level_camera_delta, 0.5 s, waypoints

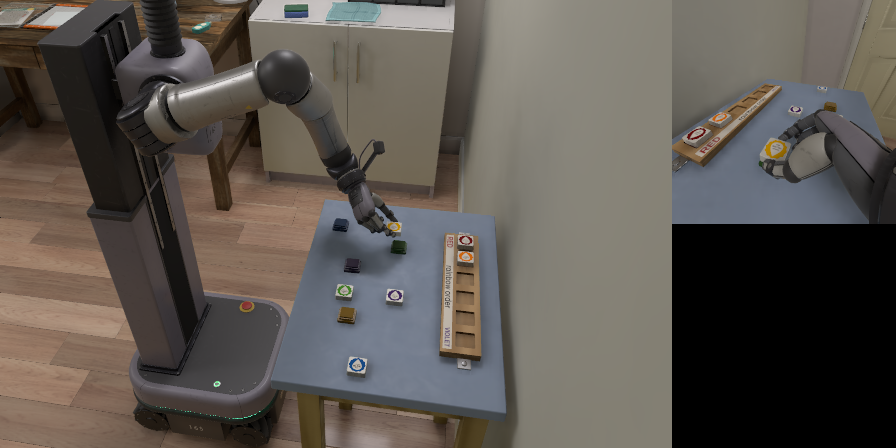R 113 799 937, 73 67 -12, -16 1 -99, 18, tips 13 18 104, 12 60 105, 6 37 56, -8 35 50. Base. Camera 851, -1 64 76, 100 1 0

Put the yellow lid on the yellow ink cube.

R436500382500500500497t500502500i500498500m500500504r500499504
